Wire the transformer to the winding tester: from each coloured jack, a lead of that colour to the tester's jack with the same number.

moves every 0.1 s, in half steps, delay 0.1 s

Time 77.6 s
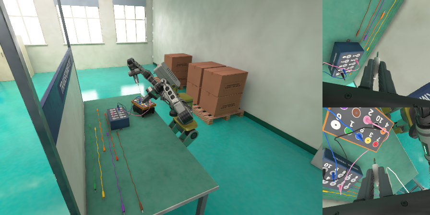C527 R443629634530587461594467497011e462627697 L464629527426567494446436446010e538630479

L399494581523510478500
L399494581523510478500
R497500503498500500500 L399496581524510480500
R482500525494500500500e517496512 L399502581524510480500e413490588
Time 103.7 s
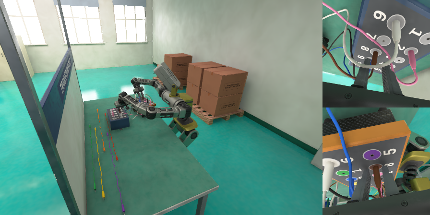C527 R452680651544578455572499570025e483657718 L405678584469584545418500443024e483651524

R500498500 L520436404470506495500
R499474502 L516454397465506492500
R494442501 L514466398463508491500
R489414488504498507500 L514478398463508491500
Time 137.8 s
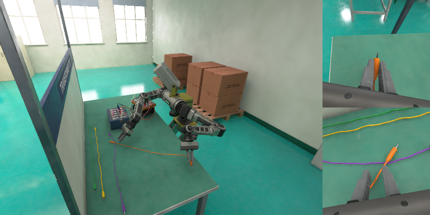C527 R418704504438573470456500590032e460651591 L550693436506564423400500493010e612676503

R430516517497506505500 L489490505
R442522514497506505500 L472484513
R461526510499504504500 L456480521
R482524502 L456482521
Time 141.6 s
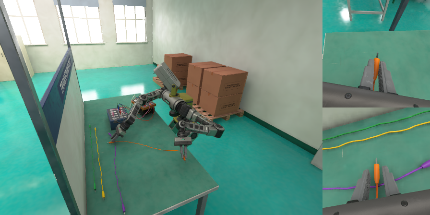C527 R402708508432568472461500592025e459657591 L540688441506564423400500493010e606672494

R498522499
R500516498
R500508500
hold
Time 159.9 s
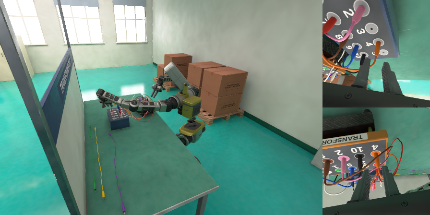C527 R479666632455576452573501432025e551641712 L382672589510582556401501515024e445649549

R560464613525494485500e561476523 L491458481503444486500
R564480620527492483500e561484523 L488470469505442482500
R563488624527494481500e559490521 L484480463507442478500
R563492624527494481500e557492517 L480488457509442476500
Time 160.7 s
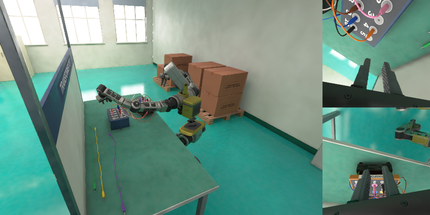C527 R507652683478595480580506441025e576635721 L376656574482579558429530437024e449646539

R563492626527494479500e567452488 L475500445517444473500
R565492626527494479500e561450481 L477502445517446473500
R565494628525492479500e553456479 L479504447519446473500
R565496628525492479500e545460478 L479508451521446473500
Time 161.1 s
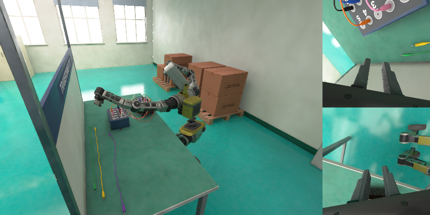C527 R519651706490599495584505446025e590627719 L372655563475577559462548421024e450645538

R562500619523494481500e535464478 L479512453521446473500
R556506607521494483500e527472481 L480516457524448471500
R543510586519494485500e517486489 L484522461524448471500
R529510560515496489500 L486524465526448471500
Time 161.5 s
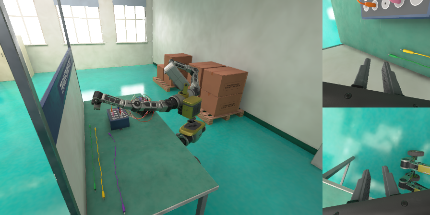C527 R534650734505599512588502452025e598620715 L367658552466573559511566425024e450644538

R514506531 L486530467526448471500
L487534473528450471500
L491538477530452470500
L493542480532452470500
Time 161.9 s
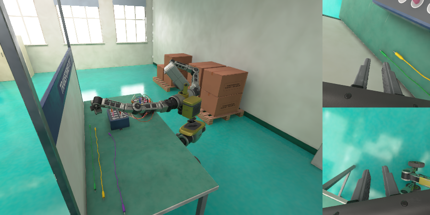C527 R538651742509598518588500453025e600620715 L364664545459570558550571451024e452649533

L493546486532452470500
L495550490532452470500
L498554494534452470500
L500558496536454470500
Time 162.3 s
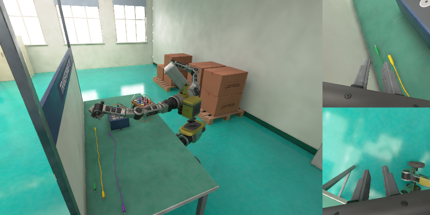C527 R538651742509598518588500453025e599620715 L363672542454567559574565485024e456656526

L500562496536454468500
L500564498536456468500
L500564500536456468500
L500562500538456470500
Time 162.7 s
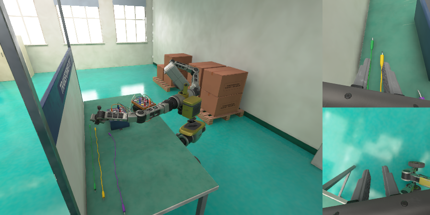C527 R538651742509598518588500453025e599620715 L363687541448562559585541532024e462658518

L500558500536460472500
L502552500533464474500
L500540502527472479500
L500528500517482487500
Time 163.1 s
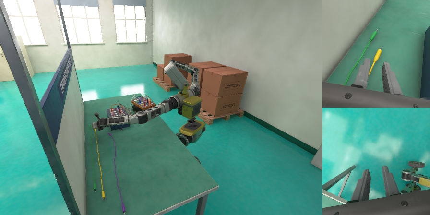C527 R538651742509598518588500453025e599620715 L363699541443558558576511564024e465659516

L500514500508492492500
hold
hold
hold
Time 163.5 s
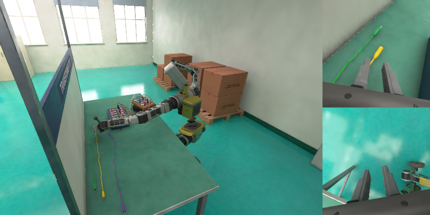C527 R538651742509598518588500453025e599620715 L363703541442557558571500571024e465659516

hold
hold
L500498502
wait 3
L491504512500500500504
L479508525
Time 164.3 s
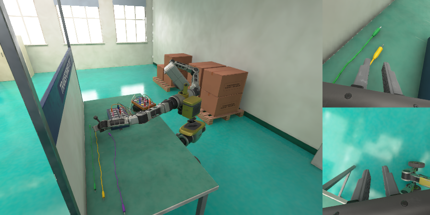C527 R538651742509598518588500453025e599620715 L363703541442557558571500570024e465659516

L468514538500502500500
L462516542
L464520544500502500500
L470522538500502500500
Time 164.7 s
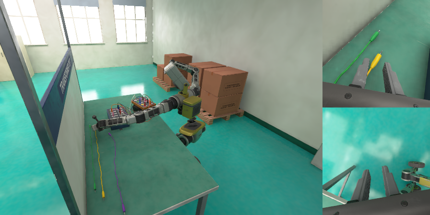C527 R538651742509598518588500453025e599620715 L356705548443557559572500570028e459662523

L483524521
L494524506
L498522498
L498516500
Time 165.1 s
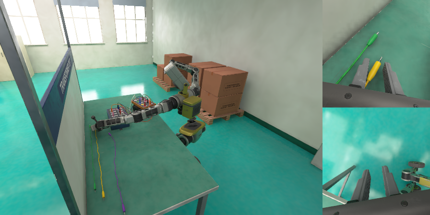C527 R538651742509598518588500453025e599620715 L352710553444558559572500569028e454665530

L500508500
hold
L500504500
hold
L500504500500500500472
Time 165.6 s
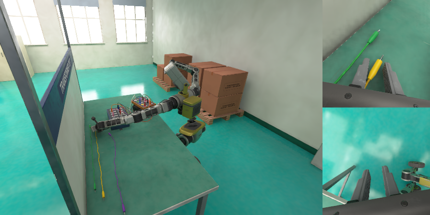C527 R538651742509598518588500453025e599620715 L352712553443557559572500569028e453666530

hold
hold
hold
hold
hold
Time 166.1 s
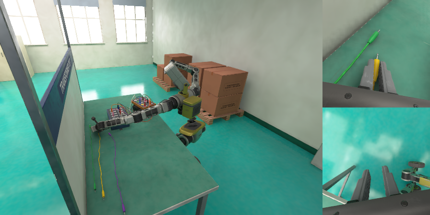C527 R538651742509598518588500453025e599620715 L352712553443557560572500569011e453666530

L500480500488508505500
L500458500475518515500
L502450498467526522500
L506460498460532528500
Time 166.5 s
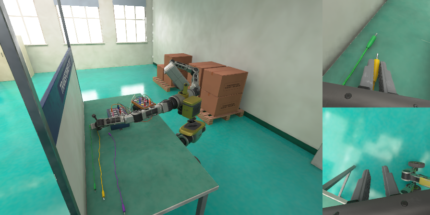C527 R538651742509598518588500453025e599620715 L352708553444559558576509564011e454664529

L506470496456534530500
L506476496454536528500
L506482496455538526500
L506484498455538526500
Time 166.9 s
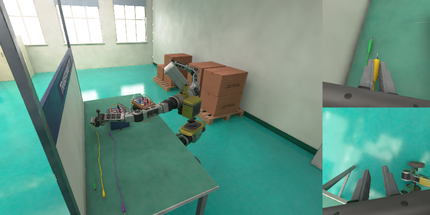C527 R538651742509598518588500453025e599620715 L353701553445565552583542536011e456661526

L508486496457540526500
L508486496457540524500
L508488496457540522500
L508486496457542522500
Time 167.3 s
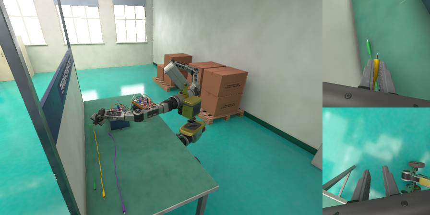C527 R538651742509598518588500453025e599620715 L355697552447572544576564488011e457660525

L508488496457542522500
L508488496457544520500
L508488498457544518500
L506488498457544518500
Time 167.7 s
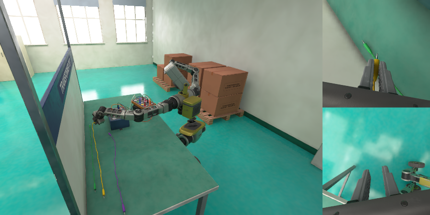C527 R538651742509598518588500453025e599620715 L357695551448577537555563446011e457659524

L506490498457546516500
L508490496457546514500
L508488496457546514500
L508488496457548514500
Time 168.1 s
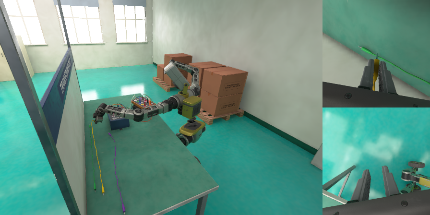C527 R538651742509598518588500453025e599620715 L359692550450582529525545414011e457659525

L508488496459548512500
L508488496459548510500
L508488496460550508500
L506490496458550508500
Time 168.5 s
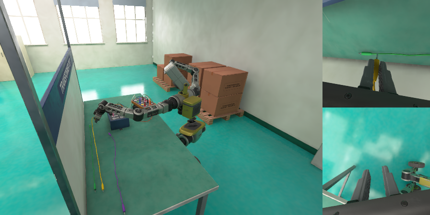C527 R538651742509598518588500453025e599620715 L360690549452585521488517402011e456658525

L506490496460550506500
L508488498460550504500
L510486499460550504500
L510486499460550504500
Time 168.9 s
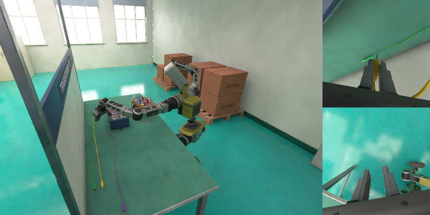C527 R538651742509598518588500453025e599620715 L362687549455588512453488413011e455657527

L510486497460550500500
L510486499460550498500
L510484501460550498500
L512482503460550496500
